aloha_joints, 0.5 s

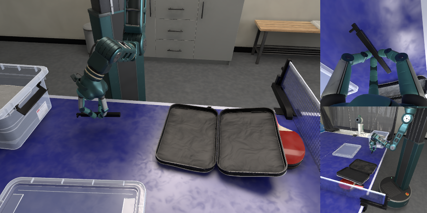R joints 51 9 107 -31 -90 -133, 276 -331 69, 0 0 -100, 26 97 0, 14, tips 0 -14 151, 19 11 152, -8 5 152. Torso joints 673. Camera 894 -543 601, -60 49 -63, 63 78 0
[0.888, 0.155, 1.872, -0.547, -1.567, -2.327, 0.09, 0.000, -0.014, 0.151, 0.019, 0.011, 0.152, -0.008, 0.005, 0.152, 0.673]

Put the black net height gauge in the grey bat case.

[0.831, 0.147, 1.887, -0.557, -1.588, -2.311, 0.00, 0.000, -0.006, 0.147, 0.004, 0.002, 0.145, 0.003, -0.002, 0.145, 0.673]
